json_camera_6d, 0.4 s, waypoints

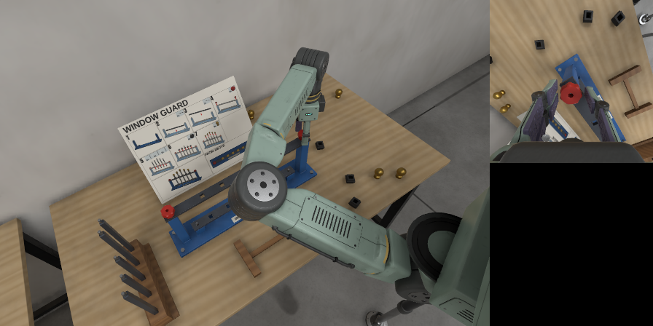R 182 -92 890, 9 60 79, -1 80 -60, 47. Base. Camera 874, -9 -60 -80
{"arm": {"position": [0.182, -0.092, 0.890], "rotation": [0.996, -0.051, -0.076, -0.006, 0.798, -0.602], "gripper": 0.047}, "base": [0.000, 0.000, 0.000]}

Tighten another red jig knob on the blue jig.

{"arm": {"position": [0.182, -0.092, 0.890], "rotation": [0.730, -0.583, 0.357, 0.678, 0.548, -0.491], "gripper": 0.047}, "base": [-0.001, 0.000, 0.000]}
